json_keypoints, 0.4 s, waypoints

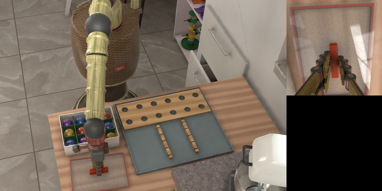R 757 -342 31, 0 0 -100, 97 -26 0, 17. Base. Camera 1717 -641 1557, -61 32 -73, 43 90 3
{"arm": {"points": [757.2, -342.4, 151.4, 739.4, -337.3, 31.4, 775.4, -347.0, 31.5]}, "base": [0.0, 0.0, 0.000]}

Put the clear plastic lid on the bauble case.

{"arm": {"points": [752.2, -341.5, 216.7, 742.7, -338.6, 96.7, 762.0, -343.8, 96.7]}, "base": [0.1, 0.1, 0.000]}
